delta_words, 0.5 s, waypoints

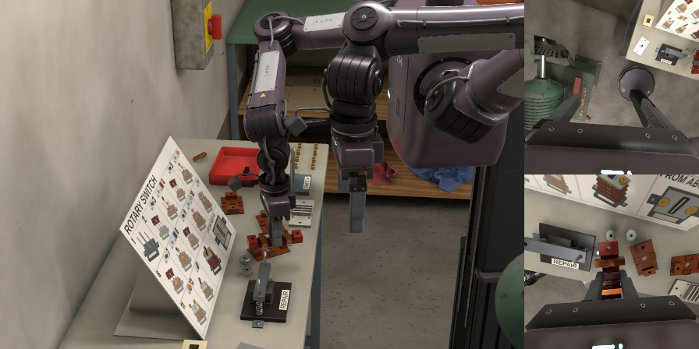R 11 971 1510, 0 100 0, -19 0 98, 29. L 124 621 1057, 0 100 0, -6 0 100, 110. Base. Camera 1068, -1 47 88, 100 2 0

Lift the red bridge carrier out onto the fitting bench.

R right 18 down 77 away 14 cw 13 close 8 L near 1 B500500500
